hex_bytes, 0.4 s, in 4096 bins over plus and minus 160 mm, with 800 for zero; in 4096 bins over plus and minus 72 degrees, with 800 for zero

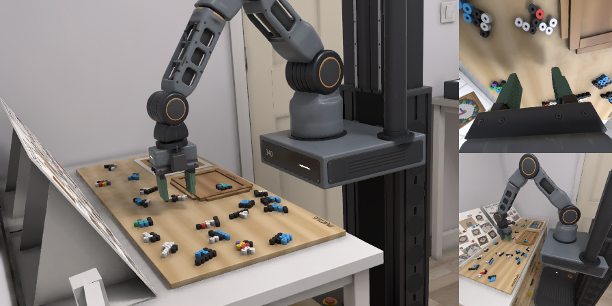R -148 367 1111, 0 100 1, 92 0 40, 52. Base. Camera 1208, -2 25 97, 100 8 0

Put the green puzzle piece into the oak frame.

6924418857FE80182372A800800800
